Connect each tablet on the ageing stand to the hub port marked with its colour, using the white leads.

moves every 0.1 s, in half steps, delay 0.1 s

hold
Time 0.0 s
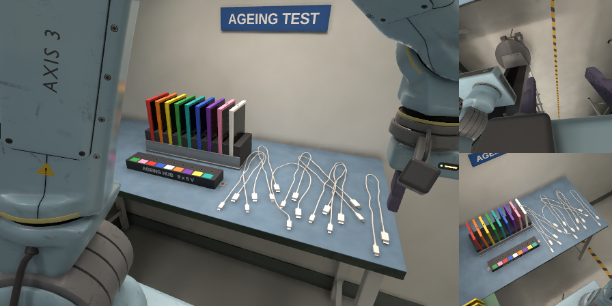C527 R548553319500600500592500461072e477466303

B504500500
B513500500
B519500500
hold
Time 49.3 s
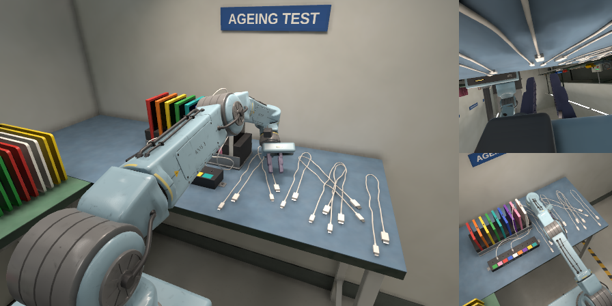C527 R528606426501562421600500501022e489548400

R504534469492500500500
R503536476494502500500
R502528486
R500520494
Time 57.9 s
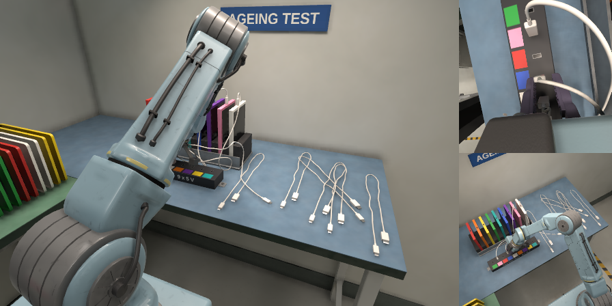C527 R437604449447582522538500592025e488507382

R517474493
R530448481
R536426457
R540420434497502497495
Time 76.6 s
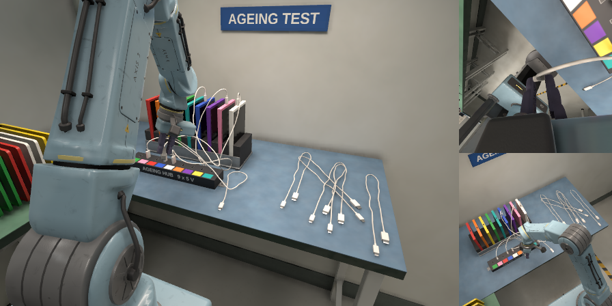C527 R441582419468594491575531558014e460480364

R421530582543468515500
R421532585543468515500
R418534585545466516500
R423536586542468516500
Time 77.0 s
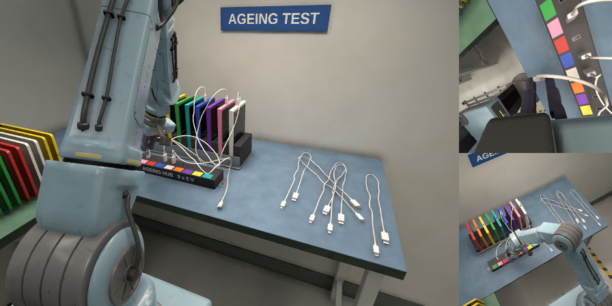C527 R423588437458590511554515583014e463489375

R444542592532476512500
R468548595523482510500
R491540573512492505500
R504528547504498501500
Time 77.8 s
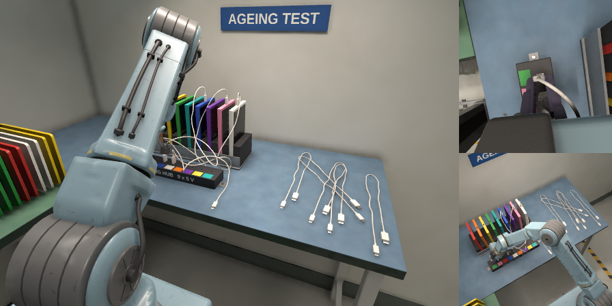C527 R413599460448582522538500592014e466507390

hold
hold
R499506501
R497510500500500503500
R497512500
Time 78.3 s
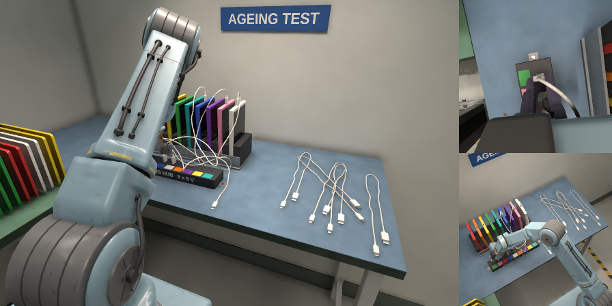C527 R413600460447582522538500592014e467508390

R500512500
R500512500
R500512500
R500512500
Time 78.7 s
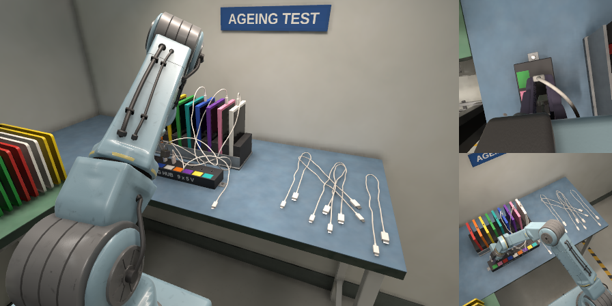C527 R413602460446581522538500592015e467509391

R500514500
hold
hold
hold
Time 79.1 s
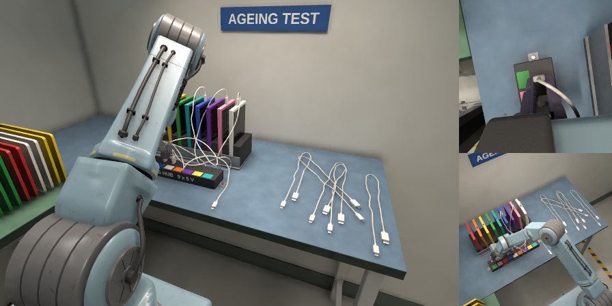C527 R413603460446581522538500592014e468510391

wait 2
R500516500
R500522500
R500526500
R500528500
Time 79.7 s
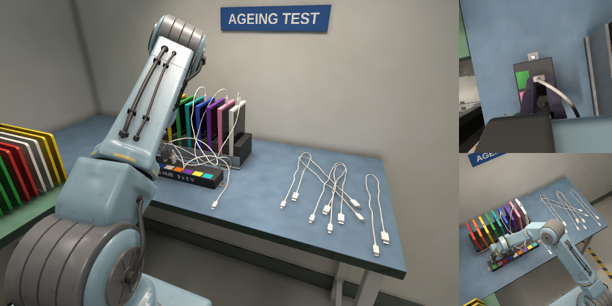C527 R413603460446581523538499592014e468510392

hold
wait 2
R500514500
R500508500
R500504500
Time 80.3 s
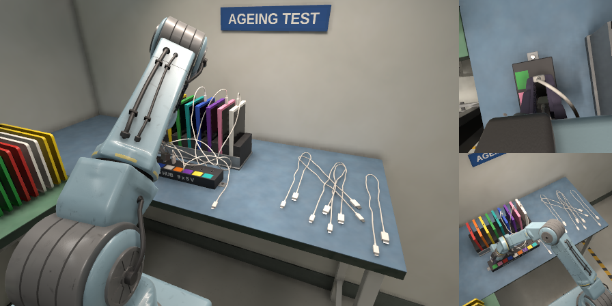C527 R413604460446581523538500592014e468511392

R500502500497502497510
R500502500499502499508
hold
hold
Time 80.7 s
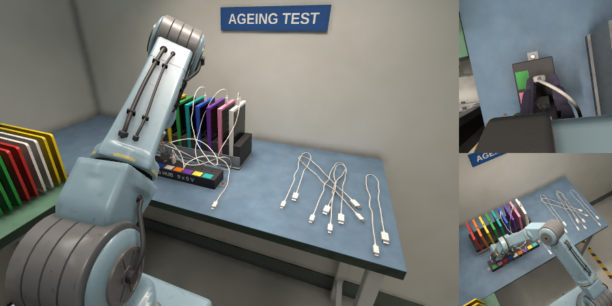C527 R413604460447582523539500592023e468510392

R503496500
R517474493
R530448481e509454465
R537424453499500499500e514428443
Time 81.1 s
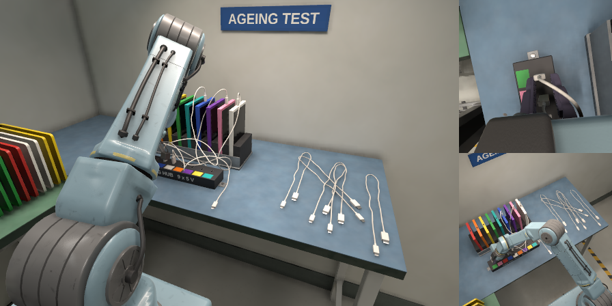C527 R415601458447582522539500592022e469506388

R540416426496502499496
R553436402484512494500
R565468389470522489500
R572492384461530487500
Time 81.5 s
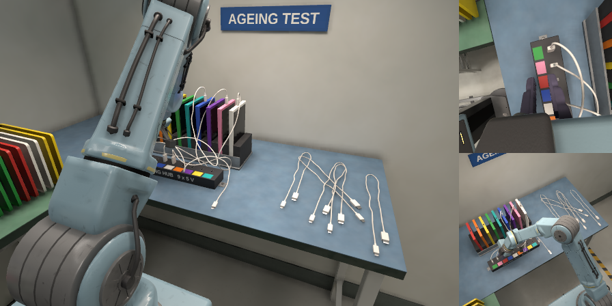C527 R425586442451585519545506589019e470488371

R579502382457532485500
R579508388455532484500
R579508391455534484500
R578508401455534484500
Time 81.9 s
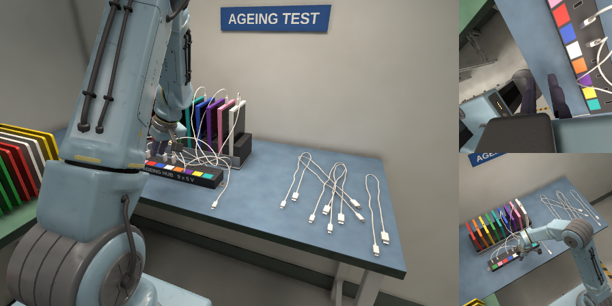C527 R442586417463593502566525571019e466479360

R576510412454532483500
R572512425455532481500
R573514434457532483500
R571514445455532484500
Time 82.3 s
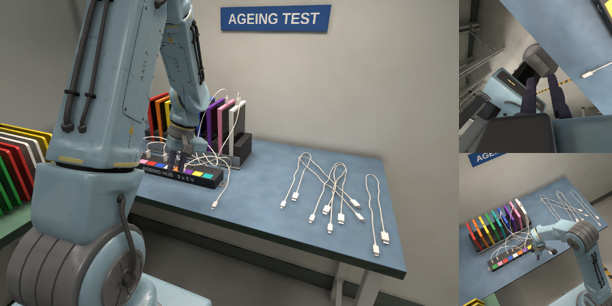C527 R458588399473594479584534542019e466478359

R570516458455532484500
R568518467455532484500
R569518471455534484500e513538552
R565516475457532483500e514542553
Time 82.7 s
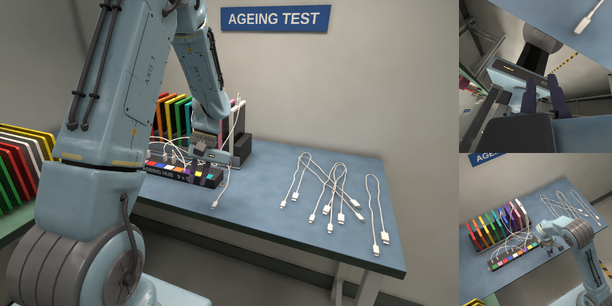C527 R473592390475586456594532509019e469484367

R563518481457532483500e521550554
R555524504457532483500
R543530533458532484500
R526536567461528487500
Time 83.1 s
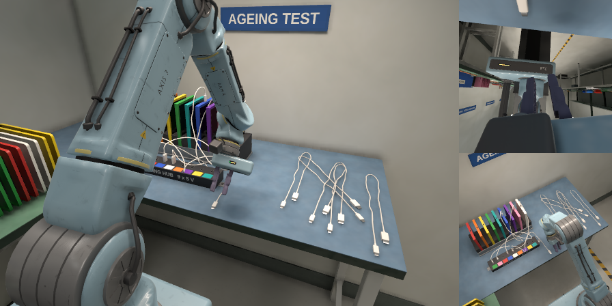C527 R486596389472572437596517476019e474497380

R516540587467526489500
R506534580475520491500
R503526559481514494500
R500514533490508496500
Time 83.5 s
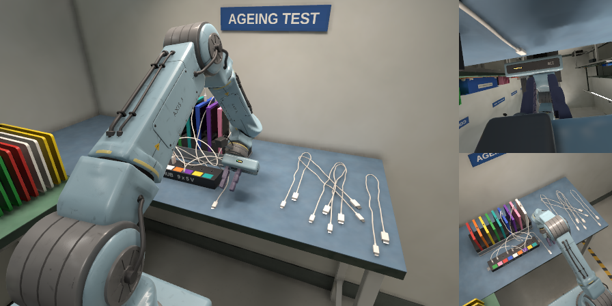C527 R489603405465559427591502458019e477518394

hold
hold
hold
R493506493511500494504
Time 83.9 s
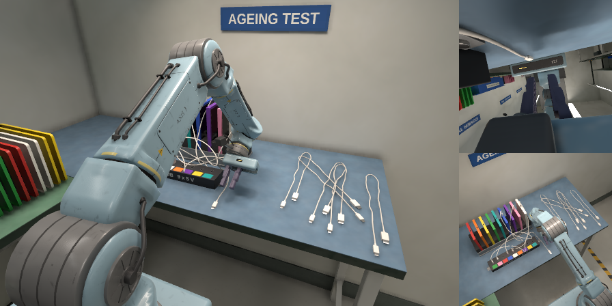C527 R489604408464558427590499456019e477519394

R484514485525502487500
R475518480534504483500e445440480
R472520477540506479500e424440480
R469524478541506478500e429442474
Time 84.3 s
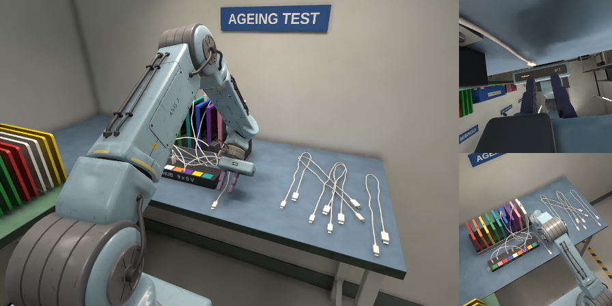C527 R485608404469573440589500454023e467508391

R475530477540506477500
R485530487527504484500
R493524496512502492491
R502514504501512499500
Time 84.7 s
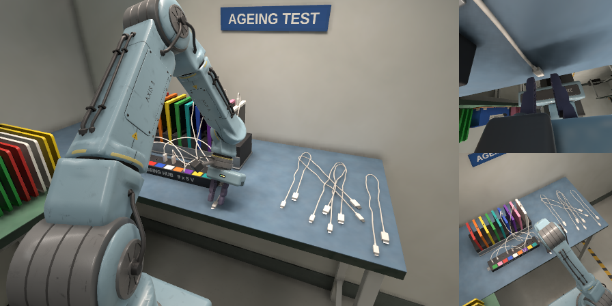C527 R480614400477589460587500450023e460502387

R503504505495524503500
R504502504485524511500
R504500504476516518500
R503500503472510526500
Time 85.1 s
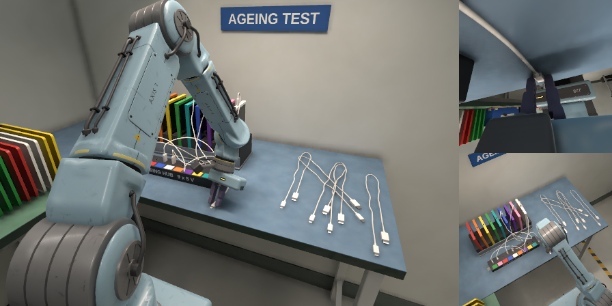C527 R481615401467585458578499438014e465507390

R501498501470510527500
R503498503472514526500
R502500504476516524500
R501502501482512517500
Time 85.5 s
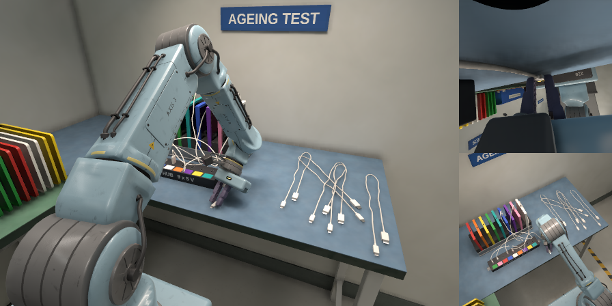C527 R481614402448566445572500431014e476517394

R501504499493506507486
hold
hold
hold
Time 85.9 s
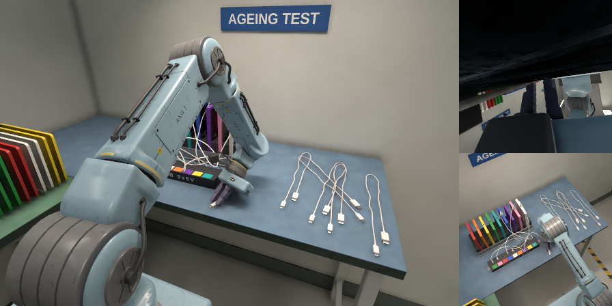C527 R482614402443560445570500428011e478519394

hold
hold
R498474496
R493442493503498500500
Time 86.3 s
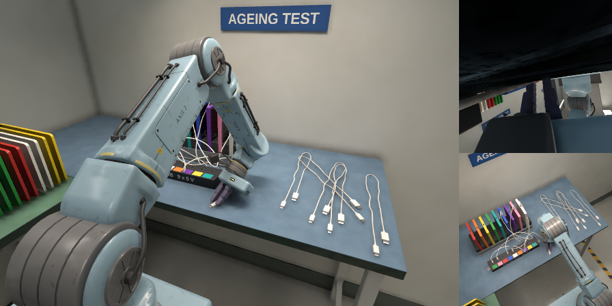C527 R482614402443560444570500428011e478517393

R486404495513490501500
R479382503523480504500
R475382513532470507500e464404435
R474396520539466508500e464418438
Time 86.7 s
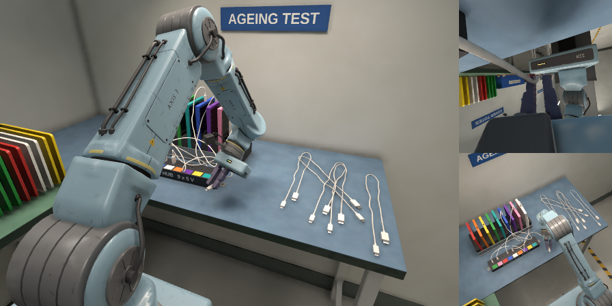C527 R478592402447566447576510436010e472498381

R472402526543464509500
R472402526543462509500
R470406527543462509500
R470408527541464508500
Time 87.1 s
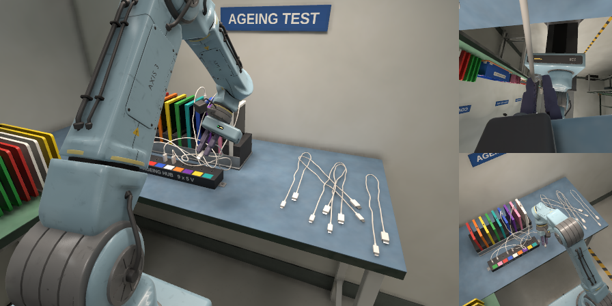C527 R472571407456579456589531466010e466483367

R472408531544464507500
R471414538543464509500
R474422547543464509500
R475430552541464508500
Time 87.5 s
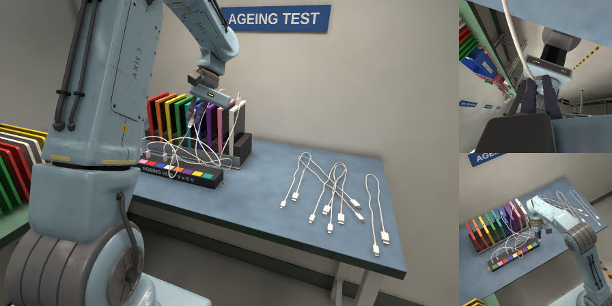C527 R466552415461588472591541504011e463476356

R475436561543464509500
R476448572543464509500
R479460583543464509500
R480470595543464509500
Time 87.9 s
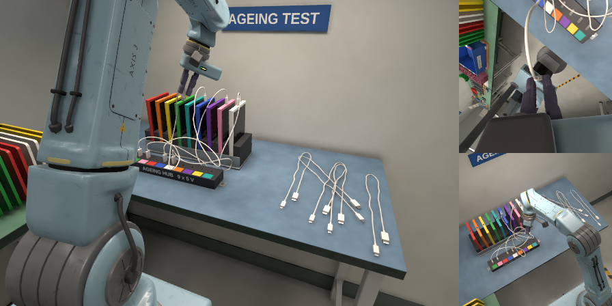C527 R461538429461592490582539542011e463476357

R482486607543466509500
R484498623544464507500
R486512635543464509500
R488518637541466508500
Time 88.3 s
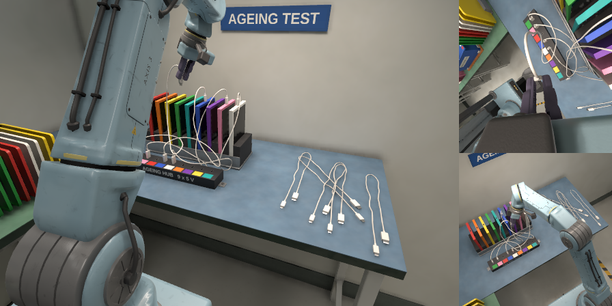C527 R457535453456589508564525573011e467487371

R491522618536472508500
R490520595529478507500
R493518583524480506500
R494540575521482503500
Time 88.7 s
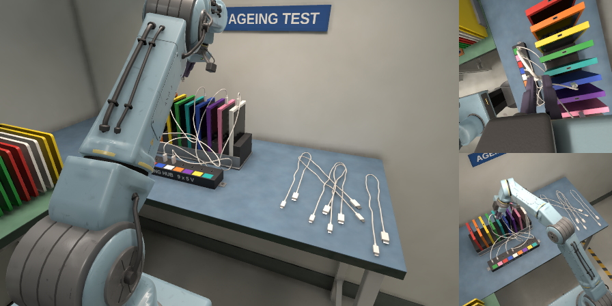C527 R454539476448583519546508588011e470505388

R494574567516488503500
R494582548509494502500
R497564527504498501500
R499534510
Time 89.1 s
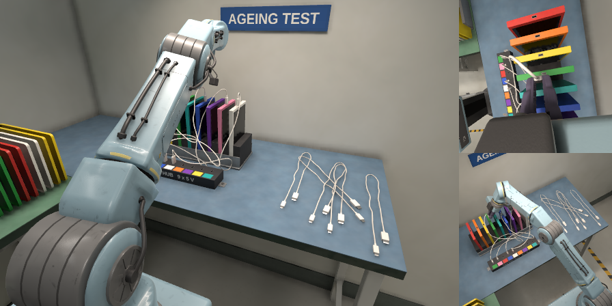C527 R453552489445580523538500592011e471520397

R501512501
hold
hold
R500500500
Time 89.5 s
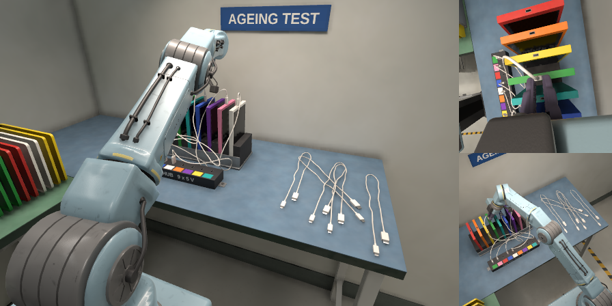C527 R453555489445580524539499592011e471520397

R499506501499500501500
R499512501499498501500
R500512500
R500512500
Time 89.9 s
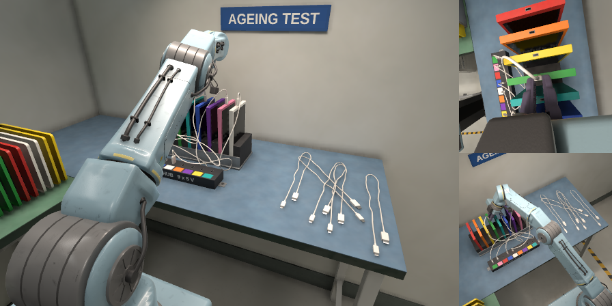C527 R453557490444580522538500593011e471522397

R500510500
R500512500
R500516500
R500520500
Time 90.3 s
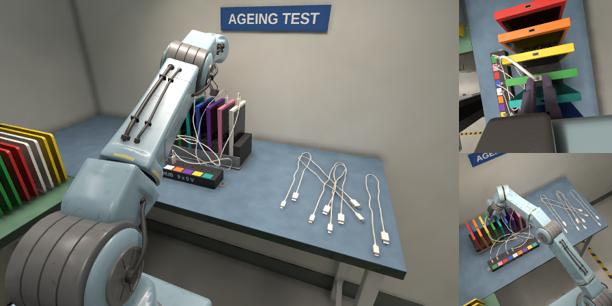C527 R453558489444579523538500593011e472521397

R500520500
hold
hold
R501520501
R501524501
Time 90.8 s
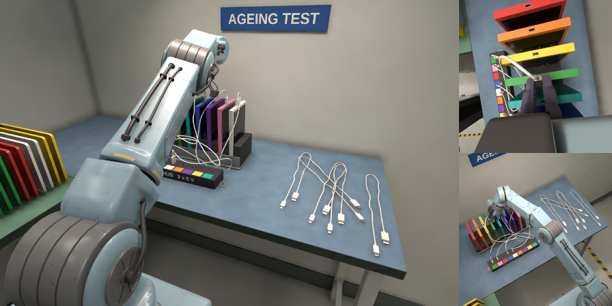C527 R453558489443579524538499593011e472521397

R500528500
R500526500
hold
hold
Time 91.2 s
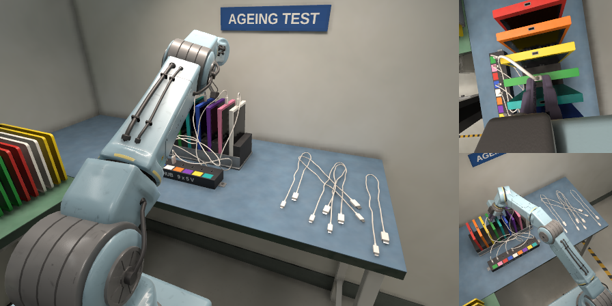C527 R453559489443578524538499593011e473520396

hold
R500516500
R500508500
R499504501
R499502501497500497510
R500500500499500499508
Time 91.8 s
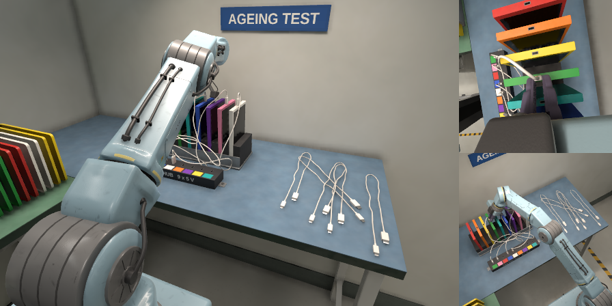C527 R453559489444579523538500593011e472521397

hold
hold
R503496500
R517474493
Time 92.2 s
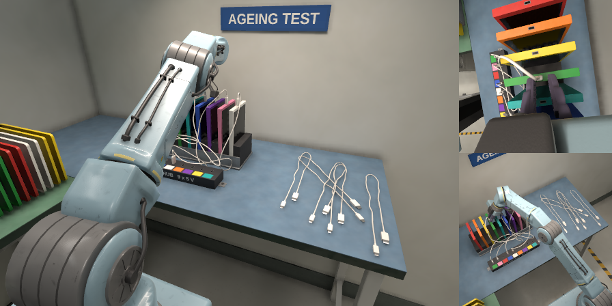C527 R453559489444580522538500593019e472521397

R533448481500502500503
R547420459497504500500
R553412440493506496500
R548440425484512491500
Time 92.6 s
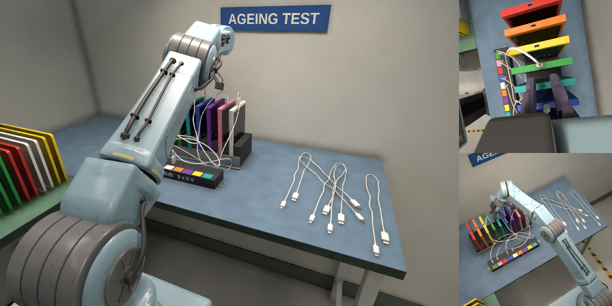C527 R461547483445580522540502592022e476511390

R543474413475520489500e498410434
R543494404469524486500e488414433
R548500393464528484500
R556508386461532481500
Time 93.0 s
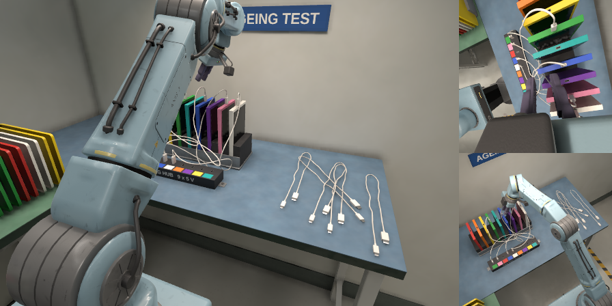C527 R471541464455588514554514583022e474493376

R565522394459534480500
R570538410456534480500
R577552424456536480500
R583562432456534480500
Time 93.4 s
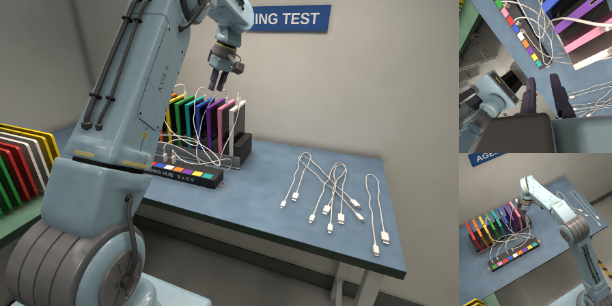C527 R485546442470595495575527560022e473486369

R586570443456534480500
R588576456456534480500
R590582460458534478500
R594590464458534478500
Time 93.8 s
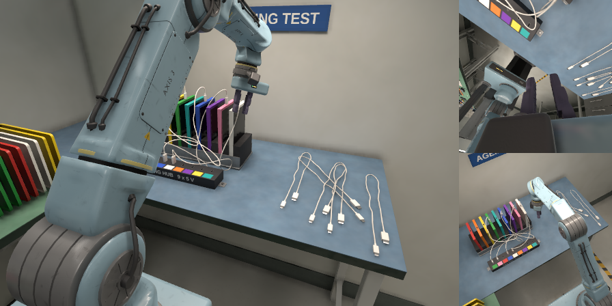C527 R503561431480594472591528529022e479495376

R594590466458534481500
R593590471458534481500
R590590471459532480500
R588588471459532480500
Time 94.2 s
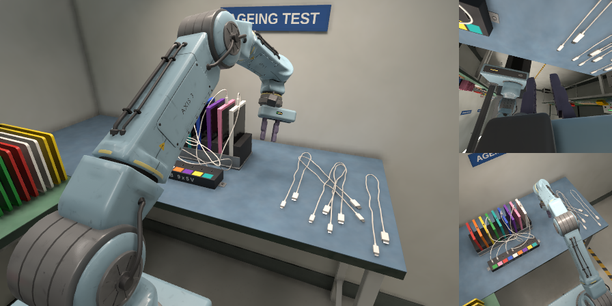C527 R524580424483584449598518497022e489516388

R585582471461532481500
R572578476468526485500
R545568486480516490500
R521554495490508496500
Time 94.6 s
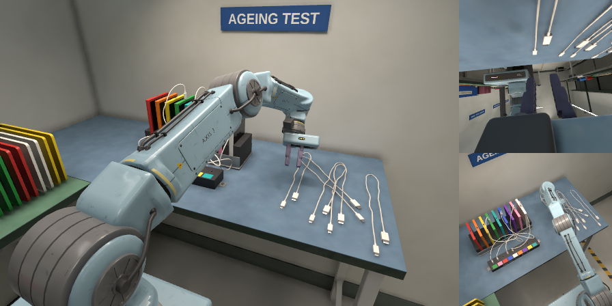C527 R541598418480571432596502473022e501543393

R507528498
hold
hold
hold
